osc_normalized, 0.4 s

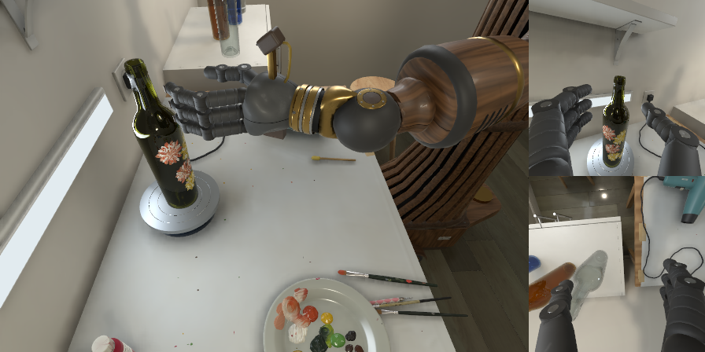R 699 -236 315, 0 0 -100, 0 100 0, 126, tips 0 -75 145, 23 74 147, 0 74 147, -23 74 147. L 717 457 300, 92 -40 0, -40 -92 1, 73, tips 0 46 145, 23 -44 147, 0 -44 147, -23 -44 147. Camera 625 838 516, 1 -69 -73, -100 2 -3

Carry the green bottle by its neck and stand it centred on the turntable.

[0.000, 0.000, 0.000, 0.000, 0.000, 0.000, -1.00, 0.000, 0.000, 0.000, 0.000, 0.000, 0.000, 0.000, 0.000, 0.000, 0.000, 0.000, 0.000, -0.025, 0.009, 0.009, 0.000, 0.000, 0.000, -0.17, 0.000, 0.000, 0.000, 0.000, 0.000, 0.000, 0.000, 0.000, 0.000, 0.000, 0.000, 0.000]
